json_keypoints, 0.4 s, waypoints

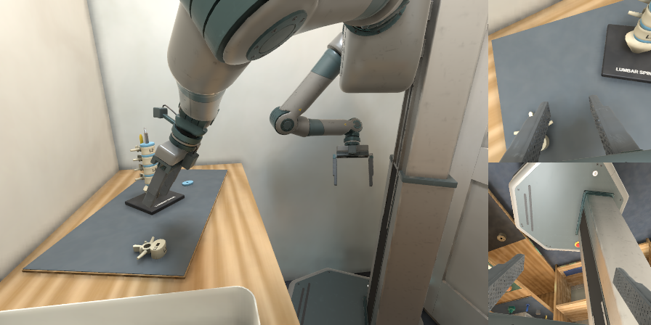R 44 -220 767, -10 52 -85, -99 0 12, 128. L 534 420 922, 53 6 -85, 13 -99 0, 57. Base. Camera 111 863 1192, 36 -88 -31, -93 -37 -2
{"right": {"points": [56.2, -282.0, 868.7, 117.9, -220.2, 758.0, -29.1, -219.7, 775.3]}, "left": {"points": [471.0, 412.0, 1023.6, 538.9, 381.8, 921.8, 529.2, 457.7, 921.6]}, "base": [0.0, 0.0, 0.000]}

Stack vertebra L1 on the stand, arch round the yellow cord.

{"right": {"points": [56.6, -282.1, 868.7, 118.2, -220.3, 758.0, -28.7, -219.9, 775.3]}, "left": {"points": [424.7, 472.0, 971.1, 489.3, 450.6, 865.1, 468.1, 524.2, 865.0]}}
